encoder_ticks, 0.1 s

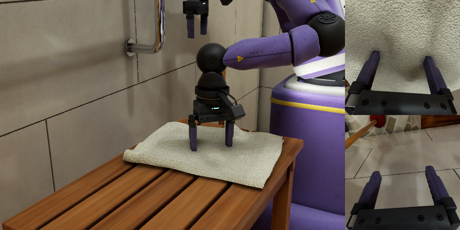R joints 109 3 -80 96 -92 100 -88, 371 72 644, 0 0 -100, 0 100 0, 68. L joints -40 35 54 111 61 -82 -68, 146 429 469, 0 0 -100, 69 72 0, 68. Torso joints 18. Camera -207 1156 808, 50 -80 -32, -85 -52 -2
3288,2078,1139,3136,1000,3188,1052,68,1594,2447,2661,3313,2747,1117,1271,68,18

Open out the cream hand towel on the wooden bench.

3288,2078,1139,3136,1000,3188,1052,68,1585,2443,2653,3327,2743,1127,1245,68,18
